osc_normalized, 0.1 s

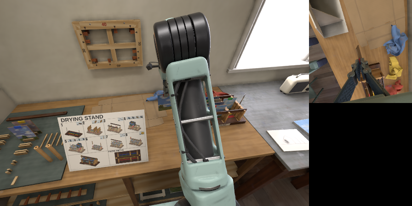R 587 -31 282, 0 -7 -100, 100 1 0, 3. Base. Camera 3 123 746, 74 -11 -67, -15 -99 0

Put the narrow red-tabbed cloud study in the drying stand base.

[0.000, 0.000, 0.000, 0.000, 0.000, 0.000, 1.00, -0.001, -0.073, -0.001]
